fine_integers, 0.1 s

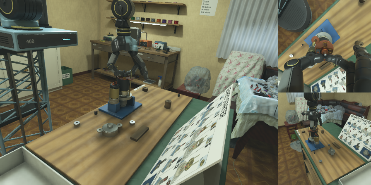R 563 105 194, 7 5 -100, 75 66 8, 3, tips 0 -15 157, 30 98 176, 0 12 159, -30 94 176. Base. Camera 913 -564 426, -35 86 -38, 91 41 10
56268,10452,19416,12732,28260,1083,343,0,-1502,15675,3034,9794,17554,0,1171,15914,-3034,9393,17597,0,0,0

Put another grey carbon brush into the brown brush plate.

56360,10413,19082,12735,28259,1088,0,0,-866,15382,3034,9785,17561,0,229,15490,-3034,9401,17590,3,-3,2
